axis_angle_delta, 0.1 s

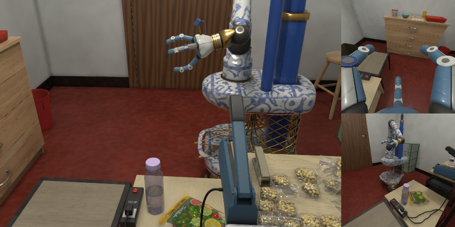R 336 381 444, 96 15 -25, 3 -90 -43, 109, tips 0 -65 147, 53 31 147, -53 31 147. Camera 215 1537 813, 10 -88 -47, -99 -10 -2

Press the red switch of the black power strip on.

position: 2.1 3.9 -3.5; rotation: 0.09 0.64 0.77 9.1; gripper: 9.7; thumb: 0.0 0.7 0.0; index: -0.4 -0.2 0.0; middle: 0.4 -0.2 0.0
